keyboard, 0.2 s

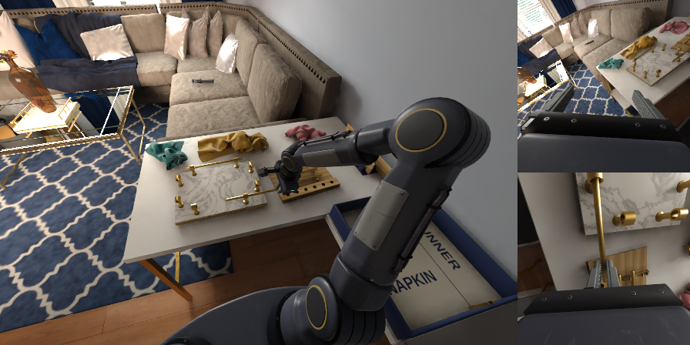R 80 603 471, -12 96 24, -24 -26 93, 9. L -551 299 158, 11 42 90, 88 38 -29, 110. Base. Head -19 47. Camera 669, 0 74 68, 100 0 0

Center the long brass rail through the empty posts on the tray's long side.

R> a39 s9 x9
